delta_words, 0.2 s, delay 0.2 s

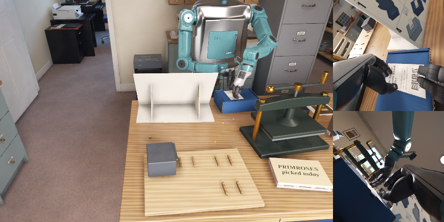R 373 649 1333, -12 51 -85, 9 -85 -52, 15, tips 15 31 125, 21 62 126, 4 61 126. L 399 661 1241, 11 98 16, 58 -20 79, 32, tips 15 -23 125, 21 -69 125, 4 -71 125. Base. Camera 755, 0 53 85, 100 1 0

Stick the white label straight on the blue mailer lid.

R left 60 up 22 near 1 close 1t499501500i500500500m500500500 L right 1 down 4 away 1 tipaway 0 open 3t500500500i501494500m500500501
